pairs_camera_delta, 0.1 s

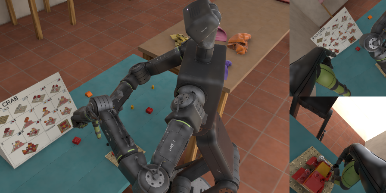R -88 258 1361, -3 76 65, 86 35 -37, 5, tips 17 30 107, 19 56 108, 6 45 62, -10 43 56, -22 42 51. L -218 124 1114, -3 75 65, 76 44 -47, 72, tips 15 12 123, 15 -105 124, 6 -44 74, -10 -40 66, -22 -40 59. Base. Camera 1164, 4 -76 -65

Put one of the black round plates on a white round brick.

R: position x=+0 y=+0 z=+0 rotation rx=+0.0 ry=-0.1 rz=+0.0 grip=-5 thumb thumb_x=+0 thumb_y=+2 thumb_z=-2 index index_x=+1 index_y=-7 index_z=-3 middle middle_x=+0 middle_y=+0 middle_z=+0 ring ring_x=+0 ring_y=+0 ring_z=+0 little little_x=+0 little_y=+0 little_z=+0 | L: position x=+0 y=+0 z=+0 grip=-1 thumb thumb_x=+0 thumb_y=+0 thumb_z=+0 index index_x=+0 index_y=+0 index_z=+1 middle middle_x=+0 middle_y=+0 middle_z=+0 ring ring_x=+0 ring_y=+0 ring_z=+0 little little_x=+0 little_y=+0 little_z=+0 | base forward=+0 left=+0 turn_left=+0.0
